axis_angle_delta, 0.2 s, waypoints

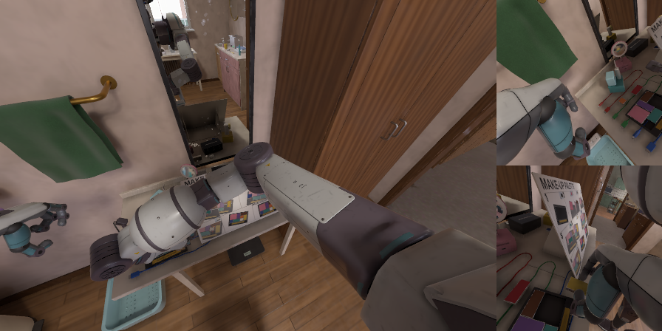R 452 182 91, 25 2 -97, 12 -99 1, 12, tips 24 35 134, 26 78 135, 9 56 79. L 479 494 265, 0 0 -100, -100 9 0, 25, tips 24 -27 134, 25 -89 136, 9 -55 92. Base. Camera 148 -19 759, 70 -16 -70, -22 -97 0

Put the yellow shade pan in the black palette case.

right position: 3.1 2.7 -3.2; rotation: 0.25 -0.38 0.89 3.1; gripper: 0.0; thumb: 0.1 1.0 -0.4; index: 0.2 -1.0 -0.4; middle: 0.0 -0.1 0.1
left position: -0.1 0.1 -0.1; rotation: -0.98 -0.22 0.00 0.1; thumb: 0.0 0.0 0.0; index: 0.0 0.0 0.0; middle: 0.0 0.0 0.0
base: 0.0 0.0 0.0
